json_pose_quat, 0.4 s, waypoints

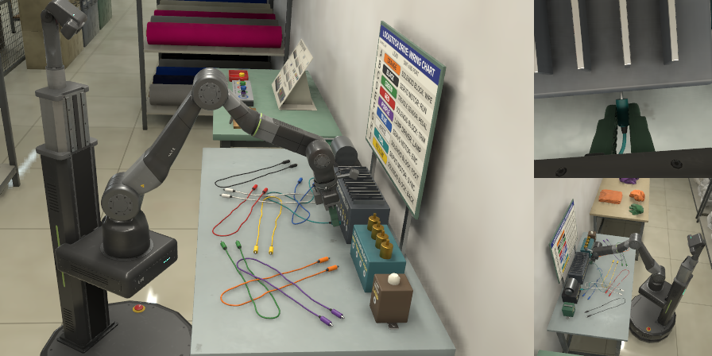R 644 286 53, 25 15 -96, 54 -84 0, 12. Base. Camera 1137 -1179 921, -40 81 -43, 88 47 5
{"arm": {"position": [0.644, 0.286, 0.053], "rotation": [0.039, -0.950, -0.277, -0.142], "gripper": 0.012}, "base": [0.000, 0.000, 0.000]}

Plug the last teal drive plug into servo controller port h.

{"arm": {"position": [0.656, 0.294, 0.054], "rotation": [0.039, -0.950, -0.275, -0.144], "gripper": 0.000}}
